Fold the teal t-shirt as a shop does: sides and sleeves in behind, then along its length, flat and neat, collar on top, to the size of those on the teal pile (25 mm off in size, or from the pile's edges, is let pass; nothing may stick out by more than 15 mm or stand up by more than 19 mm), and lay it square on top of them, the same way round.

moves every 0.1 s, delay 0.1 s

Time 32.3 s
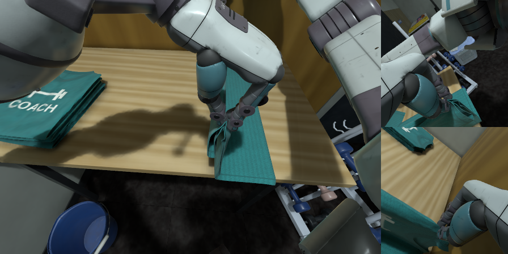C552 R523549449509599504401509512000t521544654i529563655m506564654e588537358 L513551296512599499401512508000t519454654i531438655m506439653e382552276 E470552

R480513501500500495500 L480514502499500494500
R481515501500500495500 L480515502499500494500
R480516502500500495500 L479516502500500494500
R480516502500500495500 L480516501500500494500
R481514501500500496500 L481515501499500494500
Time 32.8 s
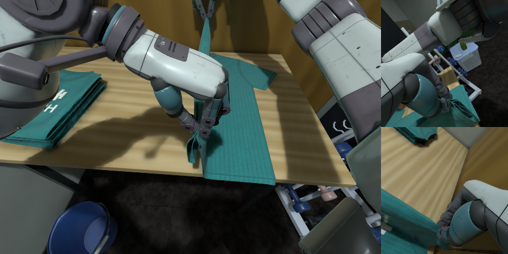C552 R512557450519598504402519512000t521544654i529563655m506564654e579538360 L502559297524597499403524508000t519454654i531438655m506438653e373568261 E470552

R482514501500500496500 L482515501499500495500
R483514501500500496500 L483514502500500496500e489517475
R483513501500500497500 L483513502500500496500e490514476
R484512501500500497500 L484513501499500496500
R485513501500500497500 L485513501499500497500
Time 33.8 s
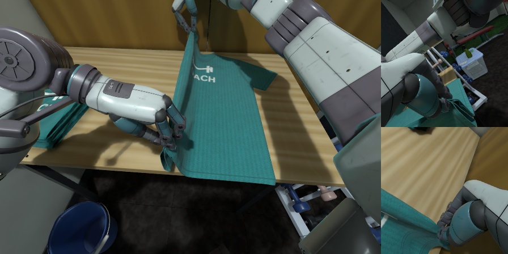C552 R496570451530595503405530512000t521544654i529562655m506564654e565540362 L486573298538593497408538507000t519454654i531438655m506438653e366584240 E470552

R496504501 L496503500500500499500
hold
hold
hold
hold
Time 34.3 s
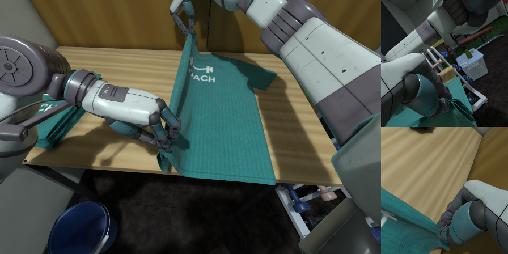C552 R495572451531595503405530511000t521544654i529562655m506563654e563541362 L484574298539592497408539507000t519454654i531438655m506438653e366585238 E470552

hold
hold
hold
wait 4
R498504500 L498504500500500499500
R497508500500501500500 L497508500
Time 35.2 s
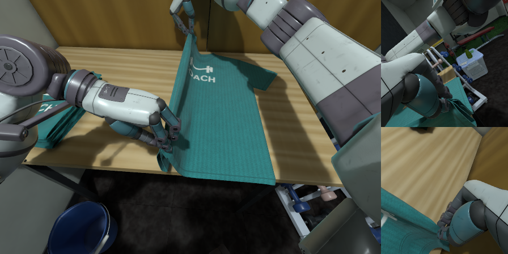C552 R495572451531595503405530511000t521544654i529562655m506563654e563541362 L484574298539592497408539507000t519454654i531438655m506438653e366585238 E470552

R496511500 L496510500
R494511501500500499500 L494511501
R492512501 L492512501500499500500
R489511500 L490512501
R486511501 L487511501e494501487
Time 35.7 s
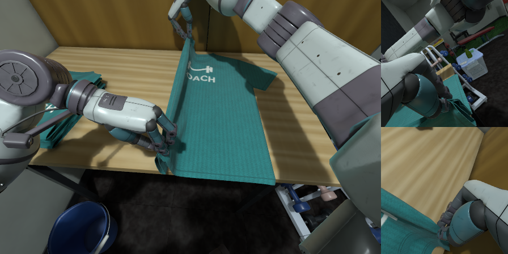C552 R491578451532595503406531512000t521544654i529562655m506563654e561544362 L481580298540592497409540506000t519454654i531438655m506438653e365589232 E470552

R484510502 L484510501
R482510501e485499501 L481510501
R480510501e485498500 L480510502
R480510502 L480510502
R480512501 L481511501
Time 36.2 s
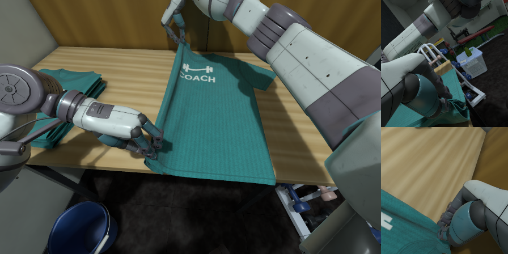C552 R482584452532595503406531512000t521544654i529562655m506563654e552544362 L472586299540592497409540506000t519454654i531438655m506438653e362589225 E470552

R481512502 L481512501
R482512502 L481512501
R482510501 L482511502
R483510501 L483511502
R484510501 L484510501
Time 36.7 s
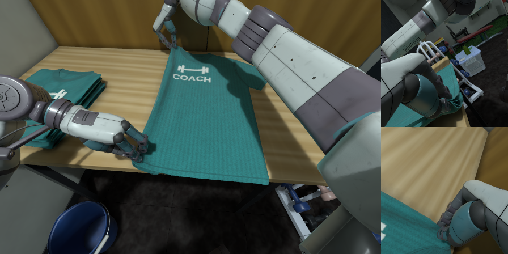C552 R472590453532595503406531512000t521544654i529562655m506563654e541545361 L462592300540592497409540506000t519454654i531438655m506438653e361590218 E470552

R485510501 L485509501
R486508501 L487508501
R488507501 L489507501e497497493
R490505501 L490506501e497496495
R493504501 L492504501
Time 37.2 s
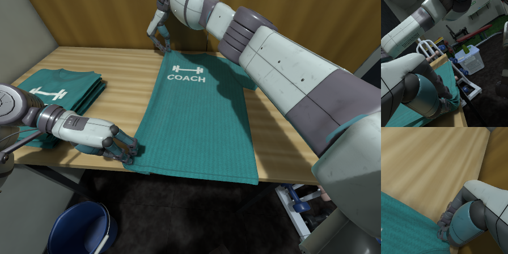C552 R464595453532595503406531512000t521544654i529562655m506563654e532545360 L454597300540592497409540506000t519454654i531438655m506438653e360590213 E470552

R496503500 L496502500
hold
hold
hold
hold
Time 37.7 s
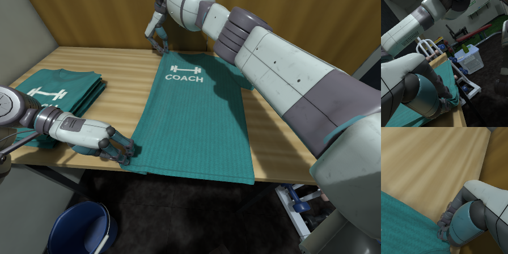C552 R463596453532595503406531512000t521544654i529562655m506563654e531545360 L453598300540592497409540506000t519454654i531438655m506438653e359590213 E470552

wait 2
Lt506465485
Rt503523491i500488495m500498497 Lt505477491i498509496m500500498
Rt501500498i501512501m500513500 Lt503502498i499489500m500486500
Rt500482500i500524500m500525501 Lt502519500i499479500m500479501
Rt500477501i499524500m500520500 Lt503524501i500476500m500475501
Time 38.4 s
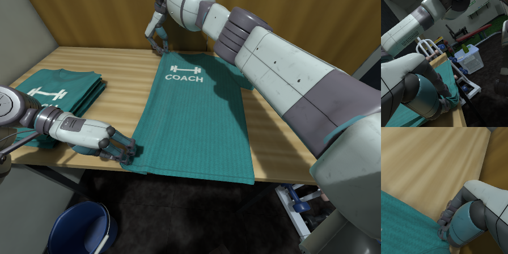C552 R463596453532595503406531512013t522542652i530573655m506577654e531545360 L453598300540592497409540506011t521458652i530428655m506425653e359590213 E470552

Rt500482501i499519499m500514500 Li500480500
Rt500494500i500508499 Lt500506500i500491500m500492501
hold
L500501500
hold
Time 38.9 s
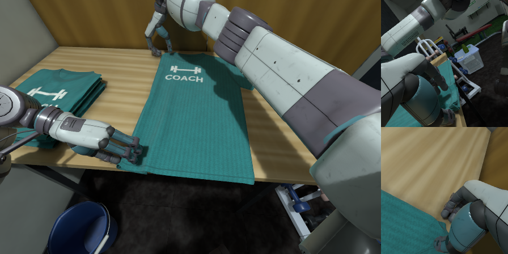C552 R463596453532595503406531512045t521525653i530591654m506591654e531545360 L453598300540592497409540506045t521475653i530409655m506409655e359590213 E470552

L500500500
Ri500499500 L500499500
R500499500
L500499500
R499498500 L499499500
R498498500 L499498500
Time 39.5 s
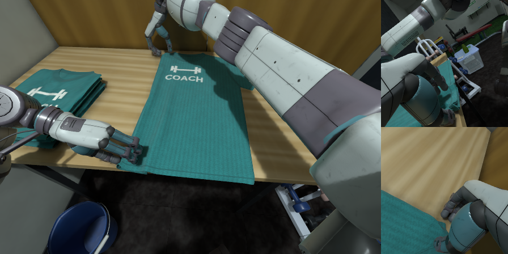C552 R463595453532595503406531512045t521525653i530590654m506591654e531545360 L453598300540592497409540506045t521475653i530409655m506409655e359590213 E470552

R498498501 L499498500
R499498501 L499498500
R499498500 L498497500
R499497500 L498497500
R498497500 L498497500
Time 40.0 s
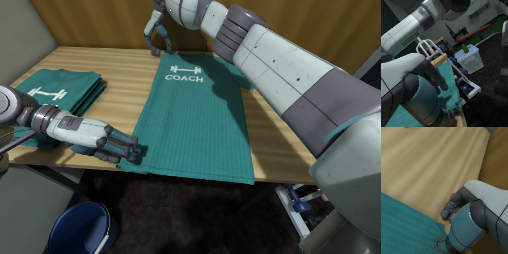C552 R462594454532595503406531512045t521525653i530590654m506591654e530543360 L452596300540592497409540506045t521475653i530409655m506409655e359589213 E470552

R498496500 L498496500
R499494500 L499494500
R499491500 L500492500
R500489500500500501500 L501489500
R504486499500500504500 L503488500501500504500
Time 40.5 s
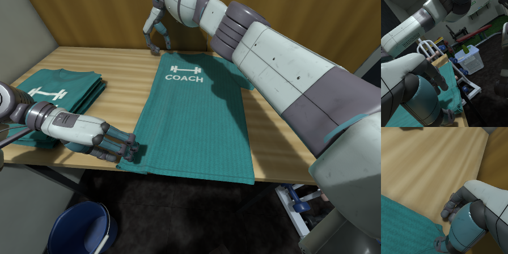C552 R461591454531595503406531512045t521525653i530590654m506591654e529541360 L451593300540592497409540506045t521475653i530409655m506409655e359588214 E470552

R509484498500500507500 L506487500501500508500
R514485497500500508500 L510487500501500510500
R516487497500501509500 L512488500501500510500
R516489497501500508500 L513489500500500509500
R516490498500500507500e533506500 L514490500500500509500
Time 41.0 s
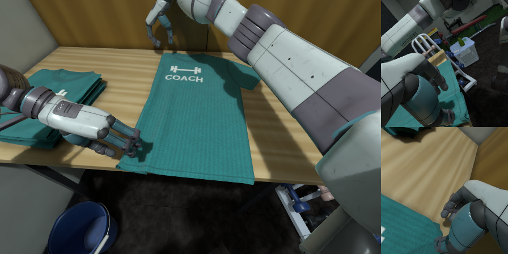C552 R466584452520598504403520513045t521525653i530590654m506591654e543545362 L454587301527596499404527507045t521475653i530409655m506409655e357582221 E470552

R517492498500500507500 L516491499501500509500e501484523
R520492498500500506500 L518491499501500508500e502484523
R522494498500500506500 L523492498501500508500
R523495499500500506500 L525493497500500508500
R524497499500500506500 L528494497500500508500
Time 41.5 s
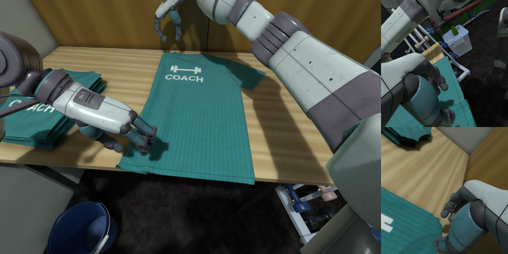C552 R477578451507600505401506513045t521525653i530590654m506591654e564550361 L465582300509600500401509507045t521475653i530409655m506409655e360573237 E470552

R523497499500500506500 L527494498501500508500
R515499500 L517496498
L505499499
R498500499499500500500
L498500500500500500500
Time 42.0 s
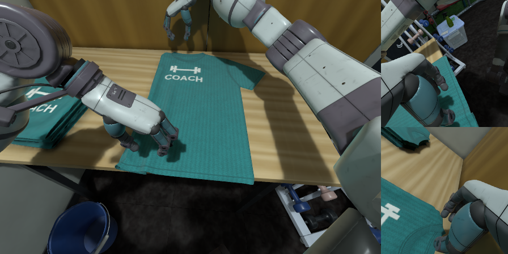C552 R484577451501600505401500513045t521525653i530590654m506591654e570552360 L473580299500600500400500507045t521475653i530409655m506409655e363569246 E470552

hold
hold
hold
R500501500
hold
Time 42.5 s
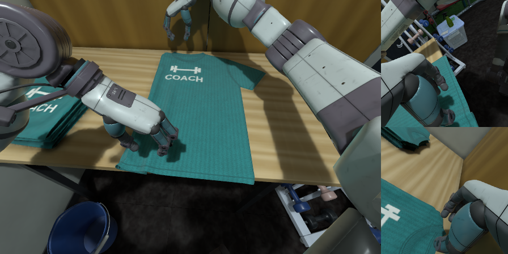C552 R484577451501600505401500513045t521525653i530590654m506591654e570552360 L473579299500600500400500507045t521475653i530409655m506409655e363569246 E470552

hold
hold
R506500500 L506500500
R513500499 L512501499
R518500499 L517501499
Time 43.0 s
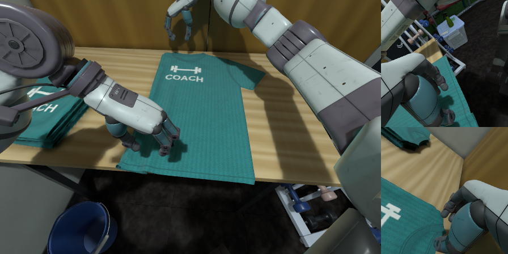C552 R487577451501600505401500513045t521525653i530590654m506591654e573553360 L476580299500600500400500507045t521475653i530409655m506409655e365569248 E470552

R521501498 L520501499
R524502497 L523501498
R525503497 L524502498
R527503498 L525503498
R527503498e523500493 L526504498
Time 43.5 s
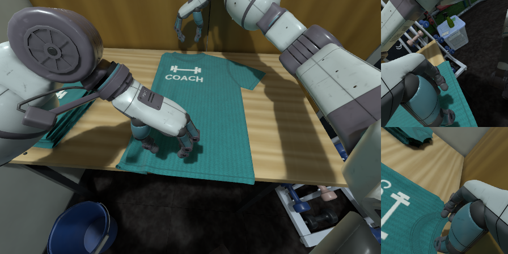C552 R500578449501600505401500513045t521525653i530590654m506591654e583555357 L488581298499600500400499507045t521475653i530409655m506409655e371570257 E470552

R527505497 L526505498
R527506497 L526506498e514502516
R526508497500500501500 L524507498e513503514
R525507497 L523508498500500499500e514504513
R524508497 L522508498
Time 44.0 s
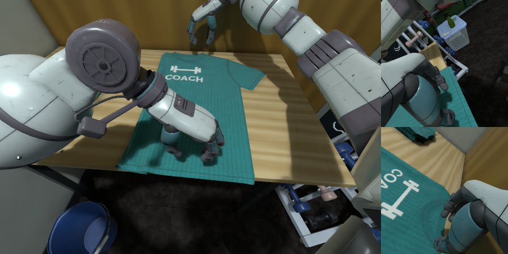C552 R514582448500600506401499513045t521525653i530590654m506591654e595556353 L502584297500600500400500507045t521475653i530409655m506409655e379572266 E470552

R522508498 L520509499
R520511498 L518510499
R517512498 L516512499
R516514498 L515515499
R514517498 L513517499
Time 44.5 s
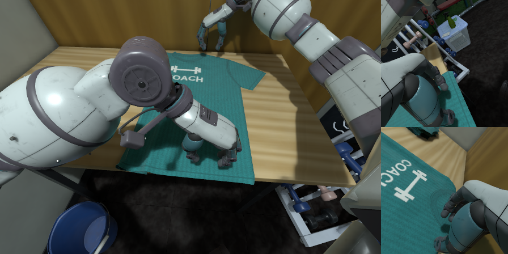C552 R524588447500600506401499513045t521525653i530590654m506591654e603558349 L511591297500600500400500507045t521475653i530409655m506409655e385576271 E470552

R512518498 L510517499
R509518498 L508516499
R507515499 L506514500
R505512499 L505512500
R503506499
